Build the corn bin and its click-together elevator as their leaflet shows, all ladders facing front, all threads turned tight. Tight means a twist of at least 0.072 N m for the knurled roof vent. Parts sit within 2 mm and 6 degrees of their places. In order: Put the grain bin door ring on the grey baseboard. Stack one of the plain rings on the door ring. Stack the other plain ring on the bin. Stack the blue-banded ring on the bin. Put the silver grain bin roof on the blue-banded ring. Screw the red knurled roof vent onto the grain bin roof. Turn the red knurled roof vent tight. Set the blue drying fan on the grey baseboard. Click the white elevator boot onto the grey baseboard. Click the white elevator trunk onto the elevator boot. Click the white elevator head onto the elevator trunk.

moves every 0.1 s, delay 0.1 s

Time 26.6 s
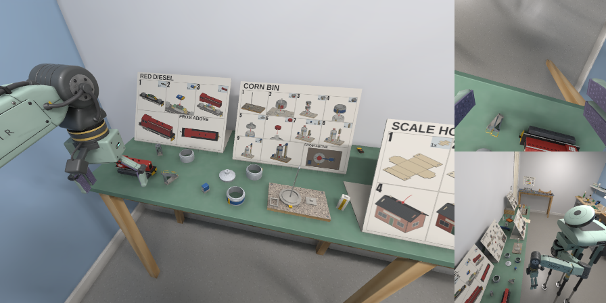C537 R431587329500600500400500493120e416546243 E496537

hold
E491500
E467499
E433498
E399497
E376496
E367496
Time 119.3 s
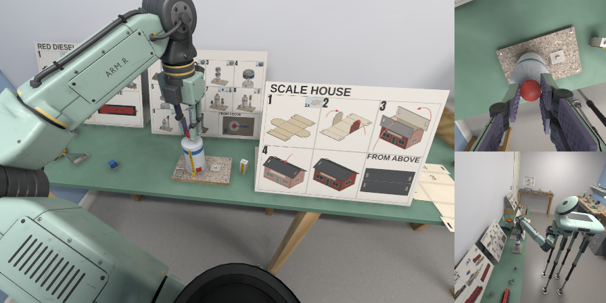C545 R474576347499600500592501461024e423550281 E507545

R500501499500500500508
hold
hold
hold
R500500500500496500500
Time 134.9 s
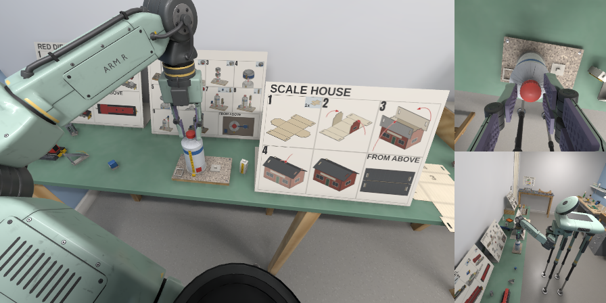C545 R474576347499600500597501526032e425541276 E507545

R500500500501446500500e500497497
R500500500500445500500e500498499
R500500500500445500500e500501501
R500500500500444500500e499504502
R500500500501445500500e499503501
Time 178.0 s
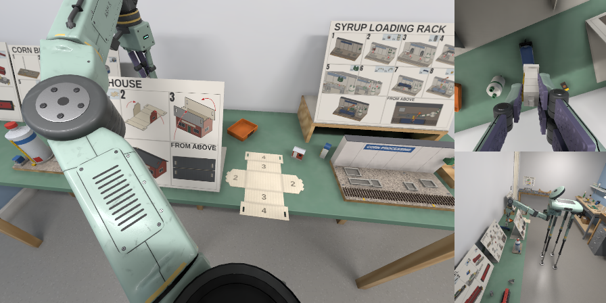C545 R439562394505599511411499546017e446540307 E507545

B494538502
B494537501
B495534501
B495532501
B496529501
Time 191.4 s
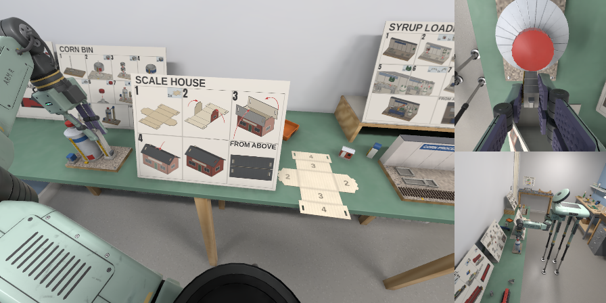C545 R401587357521598498512500599017e422551279 E507545

R500498500
hold
hold
R500497500500500500512
hold
hold
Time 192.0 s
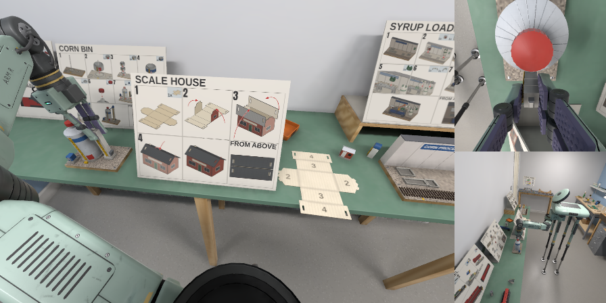C545 R401587357521598498511500599017e422551278 E507545

R500500500
hold
hold
hold
hold
R497486500
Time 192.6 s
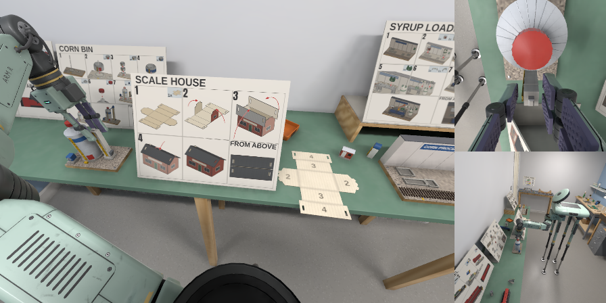C545 R401586357521598498512500599029e422551279 E507545

R495472501e511484511
R500468500501498501500
R509473497502496503497
R524482489501494503500
R537491480500493503500
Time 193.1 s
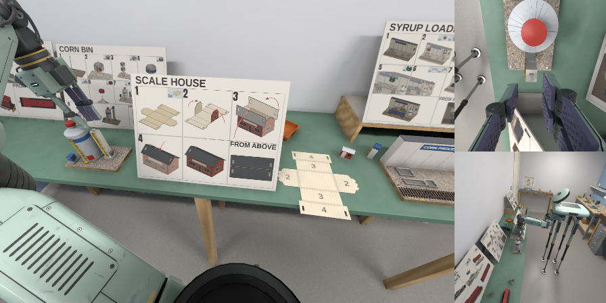C545 R402574356518598500508498600029e425545280 E507545

R543497470498493502500
R544498465496493501500
R541498464495493501500e494500467
R539499466495494501500e495503473
R531500472496495500500
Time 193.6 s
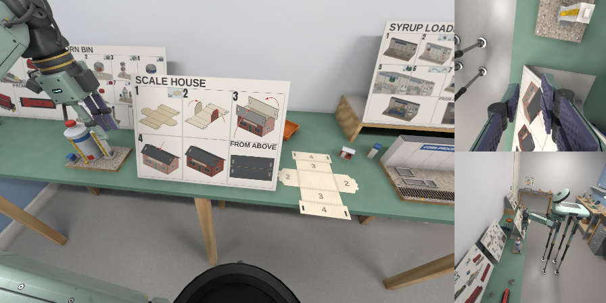C545 R424572340513599498495503600026e420542259 E507545

R521499481497496500500
R512500489
hold
R500500500499500499500
hold
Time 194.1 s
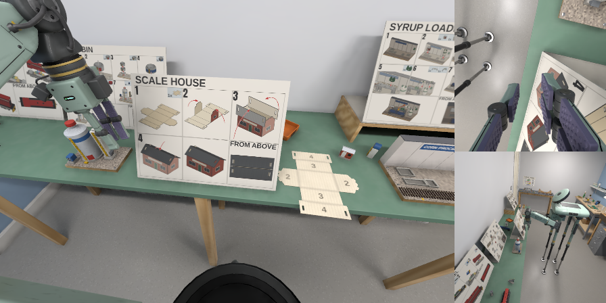C545 R432572333513599495490506599026e419542252 E507545

hold
Re497508504
Re493518508
Re492522509
hold
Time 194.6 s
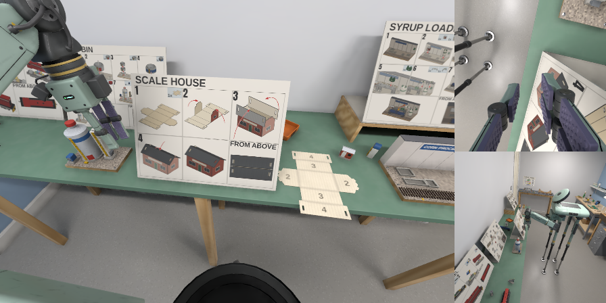C545 R432572334513599495490507599026e418546254 E507545

hold
hold
B500499500
B500496500
B501489500
B502482500
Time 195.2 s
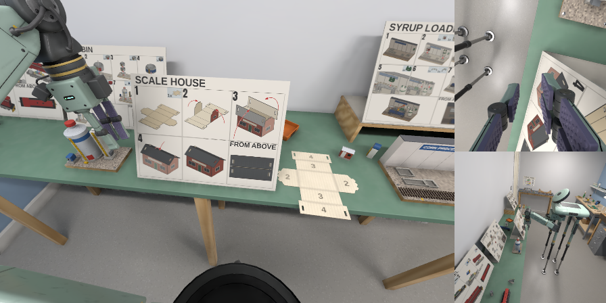C545 R432572334513599495490507599026e417549255 E507545

B502475501
R501500500 B502469501
B503465501
B503462500
B503459501
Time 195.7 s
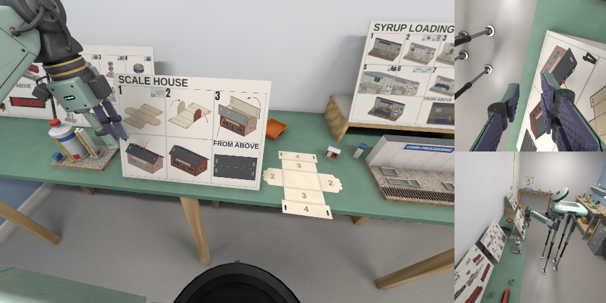C545 R432572334513599495490507599026e419549255 E507545

B503458501
B504460501
B504463500
B503466501
B502470501
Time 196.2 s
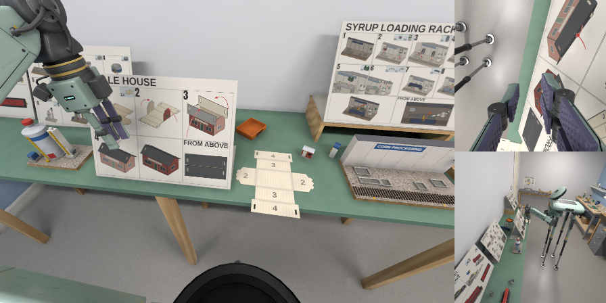C545 R432572334513599494490507599026e417549255 E507545

B502477500
B501484500
B501491500
hold
hold
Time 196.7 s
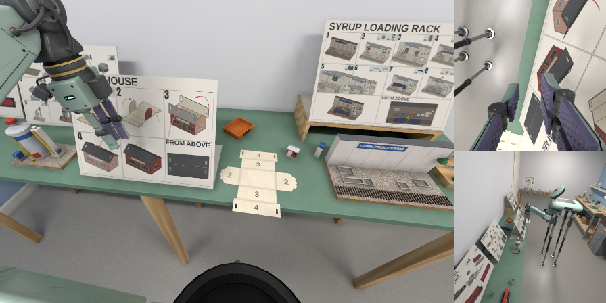C545 R432572334513599494490507599026e417549255 E507545

hold
hold
hold
hold
hold
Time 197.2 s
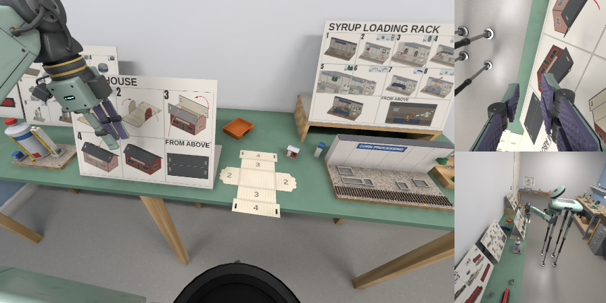C545 R432572334513599494490507599026e417549255 E507545

R514499500500498501500e505485496
R529498501499497501500e509477496
R543496501498495502500e507484505
R550496502498494502500e505493514
R554496503498494502500e504496520
